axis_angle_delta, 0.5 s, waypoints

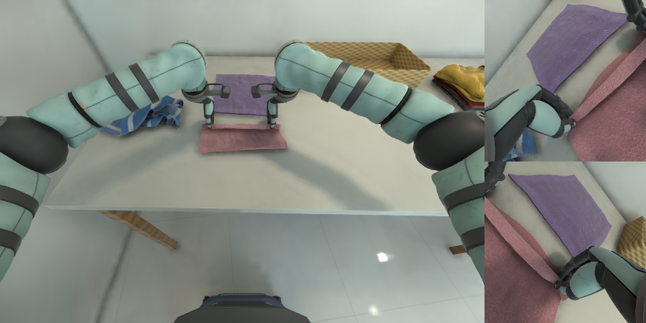R 664 -91 24, -30 -1 -95, 95 4 -30, 2, tips 13 33 103, 17 48 105, 3 48 104. L 662 99 26, -29 1 -96, -96 1 29, 3, tips 13 -34 103, 17 -49 105, 4 -49 104. Base. Head 0 34. Camera 260 0 396, 58 0 -81, 0 -100 0

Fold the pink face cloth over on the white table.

right position: 0.0 0.0 0.2; gripper: 2.2; thumb: -0.1 -1.2 0.1; index: 0.1 0.9 0.1; middle: 0.0 1.0 0.1
left position: 0.0 0.0 0.2; gripper: 2.1; thumb: -0.1 1.2 0.1; index: 0.1 -0.8 0.1; middle: 0.0 -0.8 0.1
base: 0.0 0.0 0.0
head: 0.0 0.1
